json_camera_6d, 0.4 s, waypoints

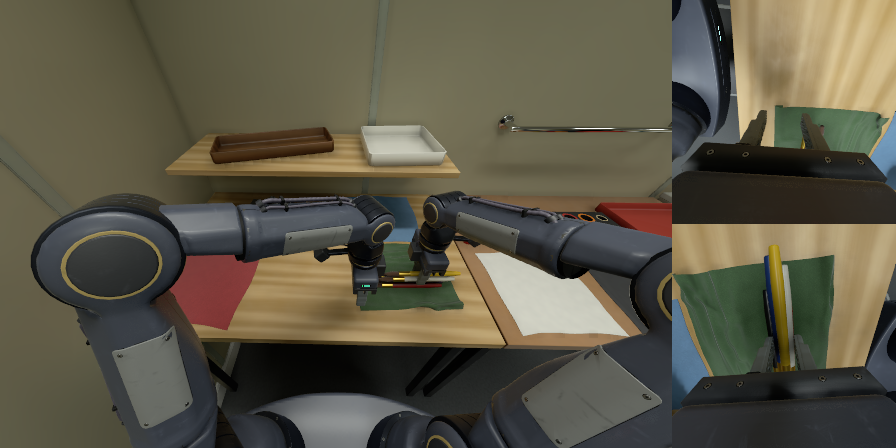R 223 136 602, 0 74 67, 0 67 -74, 28. L 57 159 538, 0 74 67, 0 -67 74, 49. Base. Head 0 42. Camera 549, 0 -74 -67
{"right": {"position": [0.223, 0.136, 0.602], "rotation": [1.000, -0.005, 0.002, 0.005, 0.673, -0.740], "gripper": 0.028}, "left": {"position": [0.057, 0.159, 0.538], "rotation": [-1.000, 0.002, 0.003, 0.001, -0.670, 0.743], "gripper": 0.049}, "base": [0.000, 0.000, 0.000], "head": [-0.001, 0.735]}

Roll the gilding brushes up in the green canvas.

{"right": {"position": [0.202, 0.135, 0.606], "rotation": [1.000, -0.005, 0.002, 0.005, 0.673, -0.740], "gripper": 0.027}, "left": {"position": [0.057, 0.159, 0.538], "rotation": [-1.000, 0.001, 0.003, 0.002, -0.669, 0.743], "gripper": 0.049}, "base": [0.000, 0.000, 0.000], "head": [-0.001, 0.736]}
